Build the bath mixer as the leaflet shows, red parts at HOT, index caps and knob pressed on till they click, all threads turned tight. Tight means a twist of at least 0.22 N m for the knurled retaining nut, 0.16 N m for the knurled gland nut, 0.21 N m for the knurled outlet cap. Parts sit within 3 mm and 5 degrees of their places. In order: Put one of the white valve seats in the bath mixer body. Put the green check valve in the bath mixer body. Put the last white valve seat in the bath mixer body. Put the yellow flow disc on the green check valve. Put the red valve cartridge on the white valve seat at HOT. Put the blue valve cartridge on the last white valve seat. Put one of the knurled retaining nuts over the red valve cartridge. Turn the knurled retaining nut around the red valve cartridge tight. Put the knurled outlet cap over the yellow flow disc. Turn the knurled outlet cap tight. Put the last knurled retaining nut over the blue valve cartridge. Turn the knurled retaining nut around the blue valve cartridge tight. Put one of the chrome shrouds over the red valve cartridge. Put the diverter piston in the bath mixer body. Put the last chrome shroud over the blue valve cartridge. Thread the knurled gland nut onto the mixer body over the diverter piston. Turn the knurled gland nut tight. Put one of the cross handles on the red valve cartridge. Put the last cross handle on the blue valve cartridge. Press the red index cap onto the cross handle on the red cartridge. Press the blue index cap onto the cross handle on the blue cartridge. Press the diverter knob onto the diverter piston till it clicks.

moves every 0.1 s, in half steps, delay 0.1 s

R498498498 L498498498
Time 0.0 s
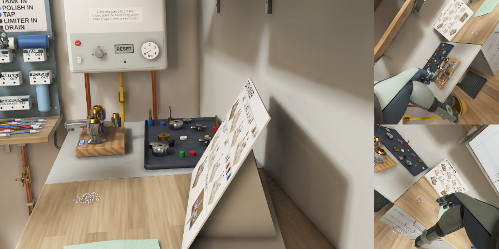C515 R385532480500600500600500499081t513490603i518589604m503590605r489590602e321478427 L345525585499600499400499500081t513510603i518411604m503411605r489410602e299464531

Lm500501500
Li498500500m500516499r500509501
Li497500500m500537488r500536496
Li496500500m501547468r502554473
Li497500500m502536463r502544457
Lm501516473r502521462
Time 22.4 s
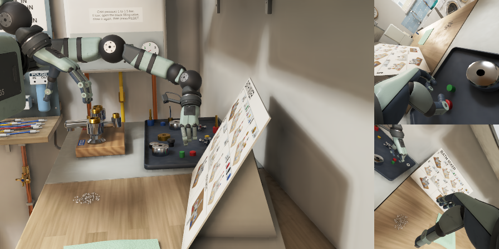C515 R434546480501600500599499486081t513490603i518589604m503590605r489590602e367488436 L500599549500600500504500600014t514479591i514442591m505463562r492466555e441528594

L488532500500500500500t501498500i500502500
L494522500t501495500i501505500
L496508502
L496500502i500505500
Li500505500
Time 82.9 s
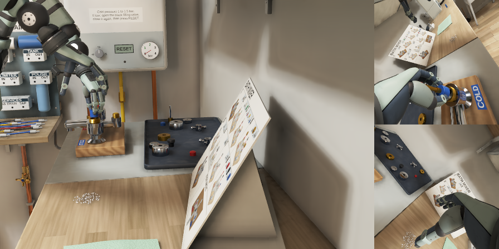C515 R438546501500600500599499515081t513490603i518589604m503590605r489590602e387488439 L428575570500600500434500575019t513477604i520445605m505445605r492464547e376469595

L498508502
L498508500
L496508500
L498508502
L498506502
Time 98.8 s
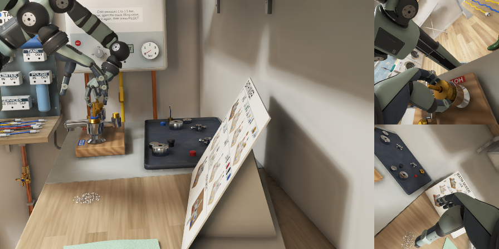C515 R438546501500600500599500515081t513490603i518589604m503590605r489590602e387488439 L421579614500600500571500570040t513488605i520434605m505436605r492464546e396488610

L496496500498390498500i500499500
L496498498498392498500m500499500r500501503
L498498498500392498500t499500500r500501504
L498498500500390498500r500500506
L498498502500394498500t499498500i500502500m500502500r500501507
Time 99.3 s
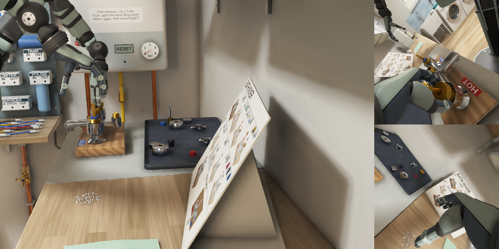C515 R438546501500600500599499515081t513490603i518589604m503590605r489590602e387488439 L421579614500600501475499597045t513490604i520433605m505433605r492465549e382478619

L498498502500412498500t500495500i500505500m500505500
L498498500500438498500t500495500i500505500e488482474
L500498500500490500500t500495500i500505500m500502500
L500500500500542500500t501498500i499501500
L500500502500580500500t501491499i499504499m500504499r500500498
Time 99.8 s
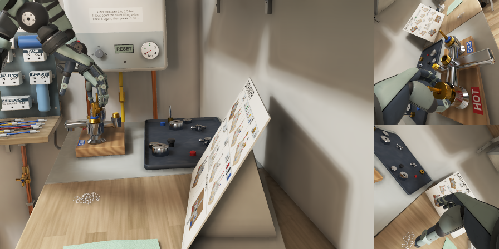C515 R438546501501600500599499515081t513490603i518589604m503590605r489590602e387488439 L421579614500600501423499563039t512487605i520436606m505436606r492466556e375472615

L498500502500600500500t500485497i499506499m500507498
L498500500500608502500t499483497i500507499m500508498r500500497
L498498498502610502500t499484497i499509499m500509498
L498500498502612500500r500500498
L498500498500612500500r500500498
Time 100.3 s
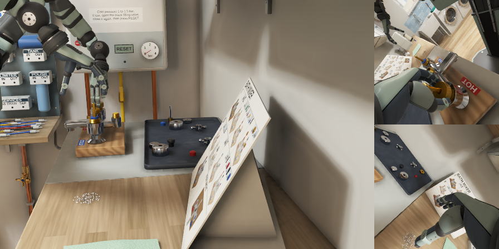C515 R438546501500600500599499515081t513490603i518589604m503590605r489590602e387488439 L421579614500600501501499600036t514485604i520436605m505436605r492466553e385481619

L498500498500610502500r500500498
L498500498502608502500t499488498i500506499m500506498
L498498498502590502500t500496500i500502500m500502500r500500501
L498498498500564500500t500501500i500499500m500499500
L498500498500512500500
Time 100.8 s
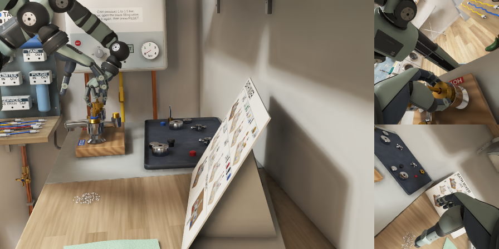C515 R438546501500600500599500515081t513490603i518589604m503590605r489590602e387488439 L421579614500600501583500555037t514486605i520437606m505437605r492466551e398489605

L498500500500460500500t499501500i500499500m500499500
L496500504500422498500m500499500
L496500504500400498500t500502500i500497500m500497500
L496498500498392498500t500503500m500497500
L496498500498390498500t500502500
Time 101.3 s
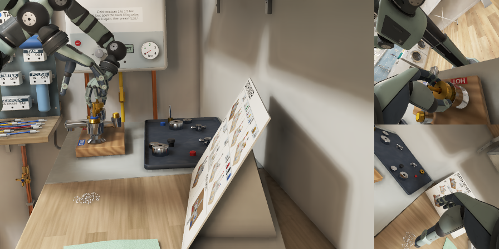C515 R438546501500600500599500515081t513490603i518589604m503590605r489590602e387488439 L421579614500600501555499584041t514488605i520434606m505434606r492466552e393486613

L498498500500390498500r500500502
L500498500500390498500t499499500
L498498498498392498500m501500500r500500503
L498498500500396498500t499498500i500502500m501502500e462468480
L498498502500412498500t499495500i500505500m501505500
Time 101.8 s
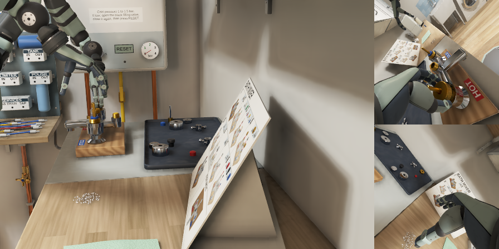C515 R438546501500600500599500515081t513490603i518589604m503590605r489590602e387488439 L421579614500600500455500590045t513490605i520432606m505432606r492466554e379476619

L500498500500434498500m500505500
L500498500500464498500t500495500i500506500m500501500
L498500500500488500500t501498499i500502499m500502499
Lt502491499i499504499m500504499r500500499
Lt502485497i499507498m500507498r500500497
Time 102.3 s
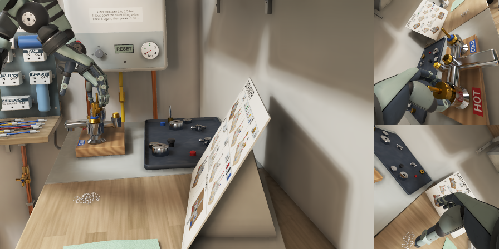C515 R438546501500600500599499515081t513490603i518589604m503590605r489590602e387488439 L421579614500600500417500556039t512487605i521436606m506435606r492466555e374472614

L498498500500506500500t502483497i499508499m499508498
L498498500500526500500i499509499m499508498
L498498500500552500500r500500498
L498498500500580500500r500500498
L498500498502600500500r500500498
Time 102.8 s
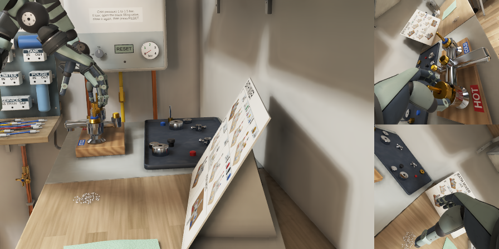C515 R438546501500600500599499515081t513490603i518589604m503590605r489590602e387488439 L421579614500600500430500572036t513486604i520437606m504437605r492466552e376473617

L498500498502608500500
L498498498500610502500r500500498
L498500498500610502500
L498500500502610502500
L496498500502608502500t499484497m501507498r500499498
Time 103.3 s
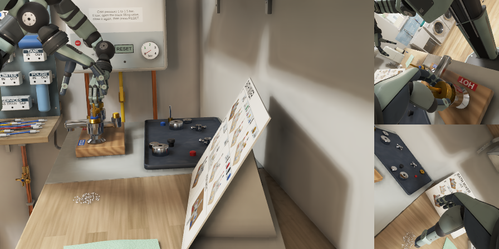C515 R438546501501600500599499515081t513490603i518589604m503590605r489590602e387488439 L421579614500600500522500597036t514486604i520437606m504437605r492466549e388483618

L498500498502604502500t499488498i499507499m501505499r500499499
L498500498500588500500t500496500i500502500m500502500r500500501
L498498500500564500500t500501500i500499500m499500500r500501501
L498498500500512500500m499499500
L496500500500458500500t499501500i500499500
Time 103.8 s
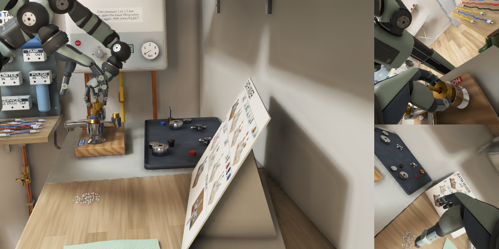C515 R438546501500600500599499515081t513490603i518589604m503590605r489590602e387488439 L421579614500600500589500546038t514487605i521436606m505436606r492466549e399490603

L496500502500420498500m500499500
L496500504500400498500t500503500i500497500m500497500
L496498502500390498500m500497500
L496498500498390498500t501502500
L498498498498392498500t500500499r500500503
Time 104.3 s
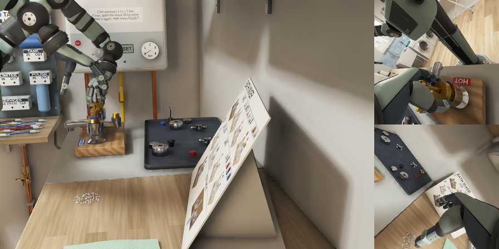C515 R438546501500600500599500515081t513490603i518589604m503590605r489590602e387488439 L421579615500600501536499593044t513490605i521433606m504434605r492466549e390484616

L498498498500392498500t499499500i499500500m501499500r500500505
L498498500500390498500
L498498500500394498500t499498501i499502500m501502500r500500504e462466482
L498498502500412498500t500495500i500505500m500505500
L500498500500438498500m500505500
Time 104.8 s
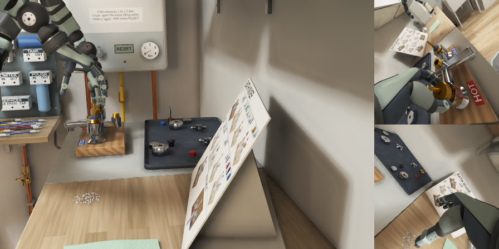C515 R438546501500600500599499515081t513490603i518589604m503590605r489590602e387488439 L421579614500600500439500579044t513489605i520432606m505432605r492466554e376474618

L500500500500490500500t500495500i500506500m500505500
L498500500500542500500t500498499i500502499m500501499
L498500502500578500500t501491499i500504499m500503499r500500499
L498500502500600502500t501484497i499506498m500506498r500500497
L498500500500610502500t501483497i499508499m500507498
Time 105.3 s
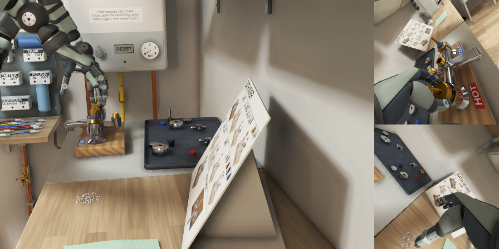C515 R438546501500600500599499515081t513490603i518589604m503590605r489590602e387488439 L421579614500600500443500582038t513487605i520436605m505436605r492466555e377475619

L498500498500610500500t500484497i499509499m500508498
L498498498502610500500r500500498
L498498498502610502500m500508498r500500498
L498500498502608502500t499484497r500500498
L498500498500606500500t499488498i499507499m500506499
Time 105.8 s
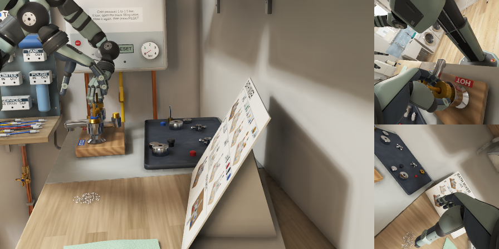C515 R438546501500600500599499515081t513490603i518589604m503590605r489590602e387488439 L421579615500600501542499591036t514485605i520437606m505436605r492466551e391485616

L498498498500588500500t500496500i500502500m500502500r500500501
L498498498500562502500t500501500i500499500m500499500
L498500498500510500500
L496500500502458498500i500499500m500499500
L496500504500420498500t499500500i500499500m500498500
